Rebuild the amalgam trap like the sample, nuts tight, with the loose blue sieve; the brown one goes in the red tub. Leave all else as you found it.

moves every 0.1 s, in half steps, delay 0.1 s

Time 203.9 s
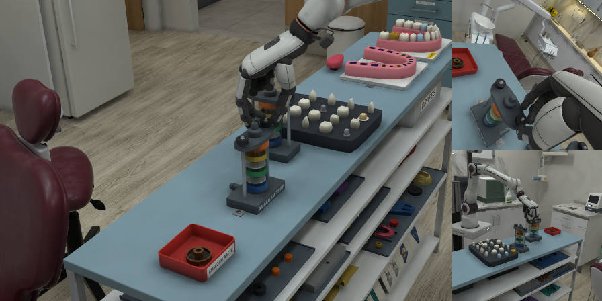C528 R519660591500600501400500507020t521549675i532604679m508577673r486558584l470558576e650576566

R502498488498542498500t505531488m500498499r499501497l500501497
R500498490500546498500t507531488i498474494m500496499r500502498
R498498489500548498500i498476494m500495498r500502498l500501498
R496498489500550498500
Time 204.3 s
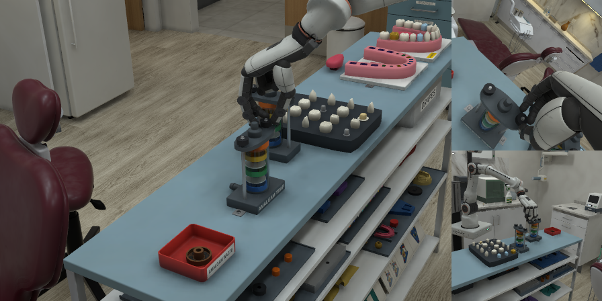C528 R520660590500600500411500545013t516553674i533596679m508577673r486559580l469559573e651575564

R494496491500552498500t511530488m500493497r499502499
R494496491502562498500t510528489i498481494
R492496490502578498500
R489496492502590498500
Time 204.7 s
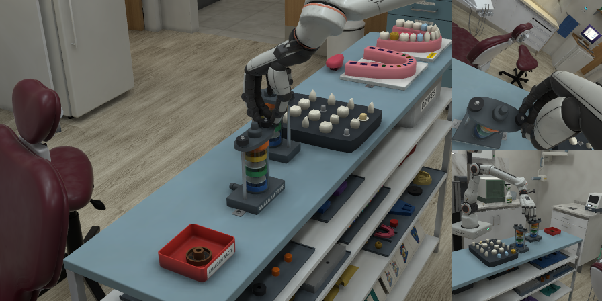C528 R520660590499600500443500582003t512557673i533589677m509573672r485561580l469559572e644577562

R489496494500590498500t513527490i498483495m499495499
R489494494500580498500
R489496494500546498500t516526490i498484495m499492497
R489496492500514498500t517525490i498484495m500490496
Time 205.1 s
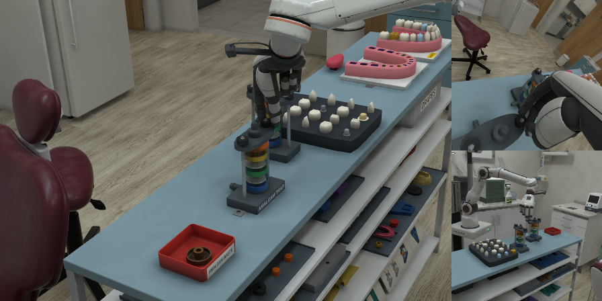C528 R520660590499600500495500600000t507561671i533585677m508576674r485561580l469559572e629583559

hold
Rt517525490m500488495
Rt517524491m499489495
Rt516512496i498493497m500497498r500499502l501499502
R491494494t513490503i500505500m500511502r500497509l501497508
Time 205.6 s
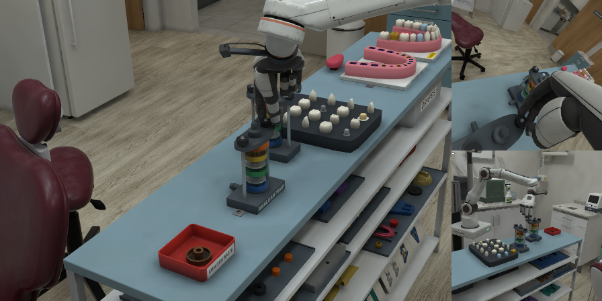C528 R520660590500600500496500600000t507561671i534584677m509577675r485561580l469559572e628584559

R491496494t510476505i500512501m501519503r500498508l501498508
Rt511473505i500513501m500518503r500499505l500498505
R493498496t515477504i500509501r500500503l500500502
R500496500t508490501i500503500r500500503l500500502
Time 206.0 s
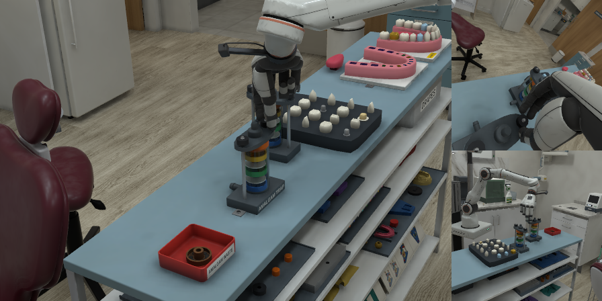C528 R518660589500600500495500600036t517538676i533597678m509596678r486558588l469556580e627584559

R504480501t506495501r500500503l501500502
R504464501t502499500i500499500r500500503l501500502
R504458501t500502500r500500503l501500502
R502466500t498504500r500499502
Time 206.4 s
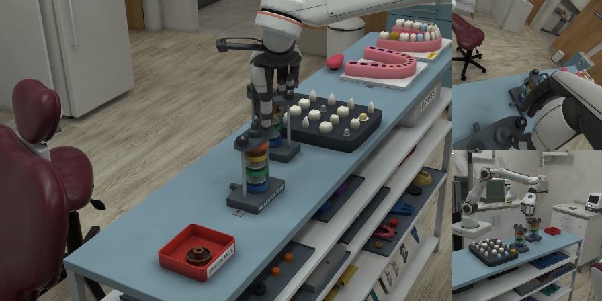C528 R518656589500600500495500600045t524531677i533598678m509597678r486558591l469556582e628584559

R502480502t497504500r500499502l501499502
R502492500
hold
hold
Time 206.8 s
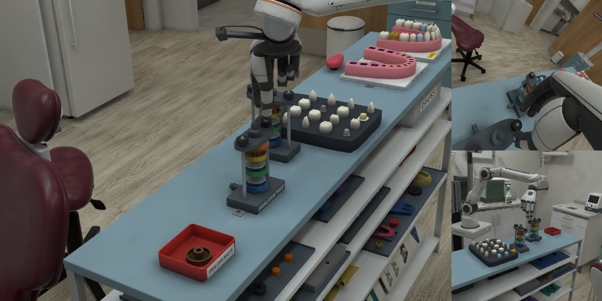C528 R518651589500600500495500600041t521535677i533597678m509597678r486557594l470555585e628584559

R506476499500498500500t500497500i500503500m500503500
R511452496500494500500t500491500i500509500m500509500
R525440487500482500500t500486500i500514500m500514500
R539444477500472500500i500512500
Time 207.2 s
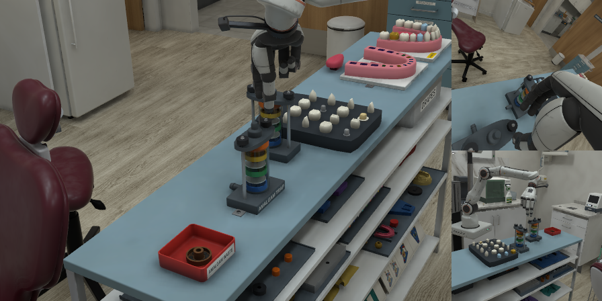C528 R521643587500600500488500599057t521527677i533605678m509606678r486557594l470555585e633582559

R548448473500466500500
R549452471500464500500m500502500
R549456469500464500500
R549458471500466500500
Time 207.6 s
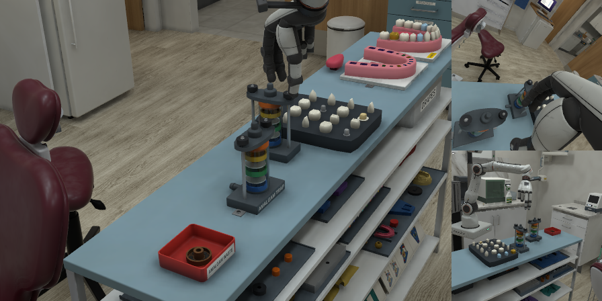C528 R529634582500600501465499594069t521521677i533612678m509612678r486557594l470555585e646577559

R548460473498468500500
R544462474498468500500
R535468478498474500500
R525478487498484500500
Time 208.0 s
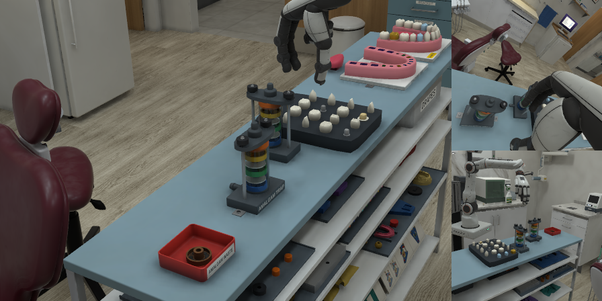C528 R539626576500600501443499582070t521521677i533612678m509612678r486557594l470555585e663574560

R513490495500492500500
R504496499
hold
hold
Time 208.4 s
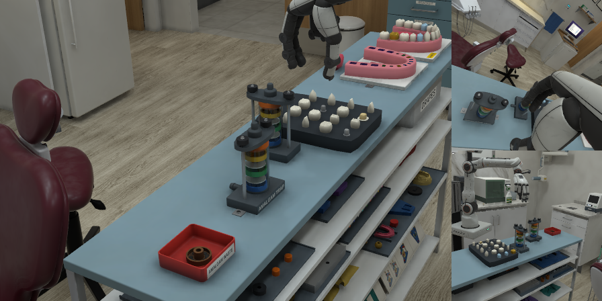C528 R541624574500600501439499579070t521521677i533612678m509612678r486557594l470555585e668573560

hold
hold
hold
hold
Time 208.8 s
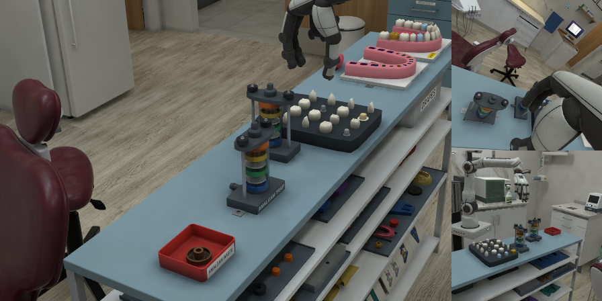C528 R541624574500600501439499579070t521521677i533612678m509612678r486557594l470555585e667573560

hold
hold
hold
hold
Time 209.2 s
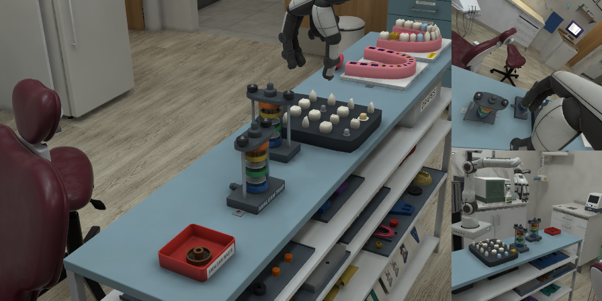C528 R541624574500600501439499579070t521521677i533612678m509612678r486557594l470555585e667573560

done
